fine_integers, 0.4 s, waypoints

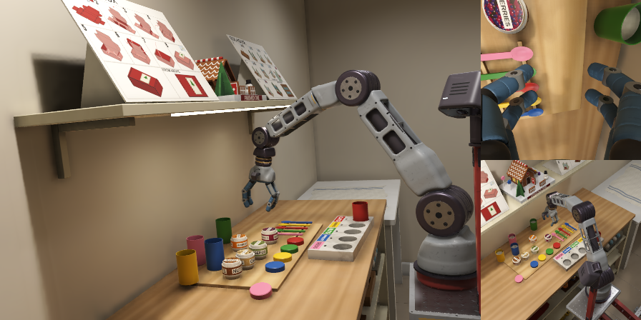R 913 -175 126, 19 -2 -98, 98 -2 19, 64, tips 19 -40 147, 18 40 147, -18 40 147, -18 -40 146. Base. Camera 376 1289 467, 37 -92 -11, -93 -37 -9
91274,-17533,12619,21339,20890,1789,6391,1879,-3974,14661,1842,4017,14687,-1842,4002,14672,-1842,-3989,14638,0,0,0

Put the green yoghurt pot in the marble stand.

103766,-11684,11553,20971,20951,2404,6432,1878,-3990,14661,1842,4097,14684,-1842,4035,14674,-1842,-4076,14635,1,-1,0
